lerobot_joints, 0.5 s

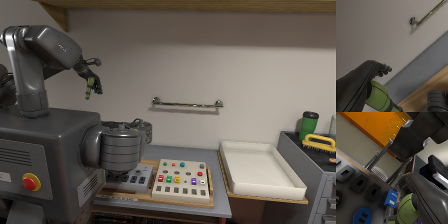R joints 74 -6 -95 59 108 -100 -121, 375 58 79, 1 -2 -100, -99 -13 0, 21, tips 16 22 106, 17 71 108, 6 45 63, -10 43 56, -22 42 50. L joints 103 36 -69 97 71 -98 56, 528 150 427, 0 0 -100, -100 0 0, 96, tips 15 12 123, 21 -106 124, 4 -106 125, -13 -107 122, -28 -104 102. Torso joints 463. Base. Camera -393 -434 681, 93 20 -31, 22 -98 3
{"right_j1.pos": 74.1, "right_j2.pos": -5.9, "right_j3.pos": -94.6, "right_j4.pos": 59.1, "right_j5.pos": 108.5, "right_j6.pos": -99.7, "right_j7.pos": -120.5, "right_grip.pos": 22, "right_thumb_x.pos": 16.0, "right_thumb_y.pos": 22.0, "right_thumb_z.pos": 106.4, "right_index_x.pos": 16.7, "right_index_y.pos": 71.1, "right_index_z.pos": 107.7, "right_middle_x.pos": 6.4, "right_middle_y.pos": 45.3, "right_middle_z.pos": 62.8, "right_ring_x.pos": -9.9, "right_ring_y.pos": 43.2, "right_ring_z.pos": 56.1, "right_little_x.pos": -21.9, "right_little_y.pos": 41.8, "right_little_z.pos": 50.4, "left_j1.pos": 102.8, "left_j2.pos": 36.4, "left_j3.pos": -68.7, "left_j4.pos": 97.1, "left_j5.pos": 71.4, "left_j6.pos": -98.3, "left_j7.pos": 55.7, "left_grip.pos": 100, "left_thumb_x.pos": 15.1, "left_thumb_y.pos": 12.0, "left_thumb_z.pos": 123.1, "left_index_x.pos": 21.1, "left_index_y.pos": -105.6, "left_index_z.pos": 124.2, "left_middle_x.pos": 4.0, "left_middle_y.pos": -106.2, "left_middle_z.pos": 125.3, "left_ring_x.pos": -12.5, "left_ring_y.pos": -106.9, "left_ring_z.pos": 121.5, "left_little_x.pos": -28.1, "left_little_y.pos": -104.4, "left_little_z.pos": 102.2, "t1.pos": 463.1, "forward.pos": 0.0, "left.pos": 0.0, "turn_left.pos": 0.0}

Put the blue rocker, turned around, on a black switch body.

{"right_j1.pos": 72.8, "right_j2.pos": -6.9, "right_j3.pos": -95.4, "right_j4.pos": 56.8, "right_j5.pos": 107.5, "right_j6.pos": -99.4, "right_j7.pos": -120.4, "right_grip.pos": 6, "right_thumb_x.pos": 16.1, "right_thumb_y.pos": 28.9, "right_thumb_z.pos": 104.3, "right_index_x.pos": 17.8, "right_index_y.pos": 63.1, "right_index_z.pos": 105.2, "right_middle_x.pos": 6.4, "right_middle_y.pos": 44.5, "right_middle_z.pos": 62.4, "right_ring_x.pos": -10.1, "right_ring_y.pos": 43.0, "right_ring_z.pos": 56.0, "right_little_x.pos": -21.4, "right_little_y.pos": 41.4, "right_little_z.pos": 50.7, "left_j1.pos": 102.8, "left_j2.pos": 36.4, "left_j3.pos": -68.7, "left_j4.pos": 97.0, "left_j5.pos": 71.4, "left_j6.pos": -98.3, "left_j7.pos": 55.7, "left_grip.pos": 100, "left_thumb_x.pos": 15.1, "left_thumb_y.pos": 12.0, "left_thumb_z.pos": 123.1, "left_index_x.pos": 21.1, "left_index_y.pos": -105.6, "left_index_z.pos": 124.2, "left_middle_x.pos": 4.0, "left_middle_y.pos": -106.2, "left_middle_z.pos": 125.3, "left_ring_x.pos": -12.5, "left_ring_y.pos": -106.9, "left_ring_z.pos": 121.5, "left_little_x.pos": -28.1, "left_little_y.pos": -104.4, "left_little_z.pos": 102.2, "t1.pos": 463.1, "forward.pos": 0.0, "left.pos": 0.0, "turn_left.pos": 0.0}
